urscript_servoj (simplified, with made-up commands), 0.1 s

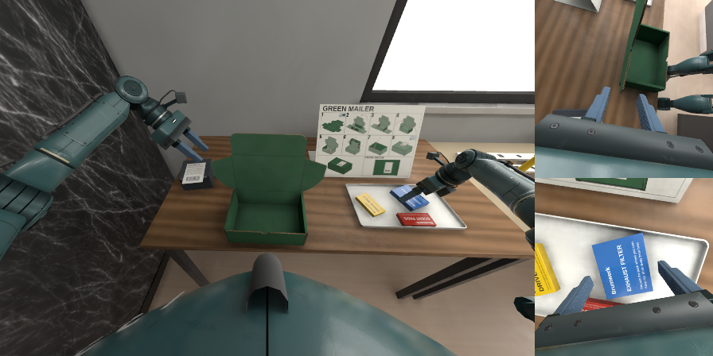R joints 58 53 -60 38 86 -67 -42, 542 -560 40, 23 9 -97, 35 -94 -1, 109. L joints 68 42 -53 73 102 -92 -64, 543 201 238, -6 -60 -80, -100 6 3, 46. Torso joints 414. Base. Head 0 45. Camera 111 0 564, 71 0 -71, 0 -100 0
right: servoj([1.0129, 0.9311, -1.0545, 0.6614, 1.5075, -1.1663, -0.7407])
right: rq_move(2)
left: servoj([1.1917, 0.7266, -0.9224, 1.2799, 1.7860, -1.6098, -1.1174])
left: rq_move(149)
set_torso([0.414])
set_base([0.000, 0.000, 0.0000])
set_head([-0.0005, 0.7872])

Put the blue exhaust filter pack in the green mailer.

right: servoj([0.9973, 0.8908, -1.0459, 0.5915, 1.5097, -1.1357, -0.7816])
left: servoj([1.1918, 0.7254, -0.9228, 1.2776, 1.7859, -1.6099, -1.1186])
set_base([0.000, 0.000, 0.0001])
set_head([0.0014, 0.7862])
